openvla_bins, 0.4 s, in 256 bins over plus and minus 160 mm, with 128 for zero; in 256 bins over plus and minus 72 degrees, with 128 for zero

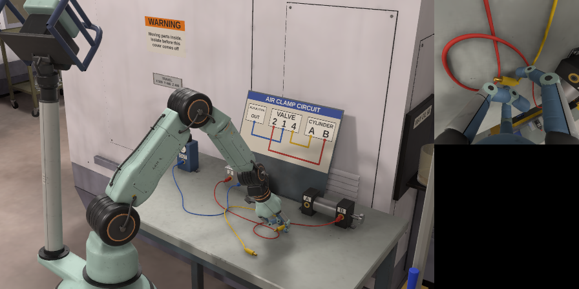R 218 292 1693, 42 78 47, 86 -51 6, 39, tips 0 28 102, 24 13 146, -23 13 146. Base. Camera 958, -1 -92 -40

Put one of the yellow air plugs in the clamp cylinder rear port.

124 129 123 128 132 130 69 128 128 128 128 128 128 128 128 128 128 128 128
